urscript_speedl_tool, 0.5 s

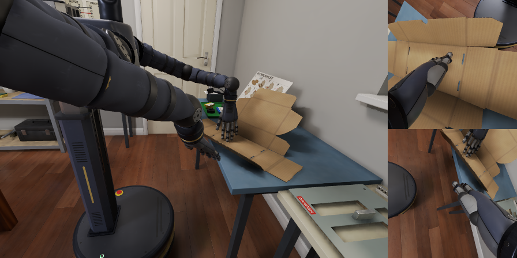R 8 347 428, -12 98 -17, 52 20 83, 29, tips 56 104 74, 27 143 97, 4 153 102, -18 145 98, -40 123 85. L 188 395 876, 8 86 51, 5 -51 86, 28, tips 55 -104 74, 26 -140 101, 3 -154 101, -18 -145 97, -40 -123 85. Base. Camera 1182, 3 44 90, 100 -6 0

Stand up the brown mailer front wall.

speedl(in_tool([-0.047, 0.031, -0.054, 0.03, 0.01, 0.05]), a=5) # right
rq_move(177) # right
set_thumb([0.000, 0.000, 0.000]) # right
set_index([0.000, 0.000, 0.000]) # right
set_middle([0.000, 0.000, 0.000]) # right
set_ring([0.000, 0.000, 0.000]) # right
set_little([0.000, 0.000, 0.000]) # right
speedl(in_tool([0.026, 0.059, -0.029, -0.01, 0.03, -0.03]), a=5) # left
rq_move(193) # left
set_thumb([0.000, 0.000, 0.000]) # left
set_index([-0.001, 0.008, 0.008]) # left
set_middle([0.004, 0.002, 0.000]) # left
set_ring([0.000, 0.000, 0.000]) # left
set_little([0.000, 0.000, 0.000]) # left
set_base([0.000, 0.000, 0.000])
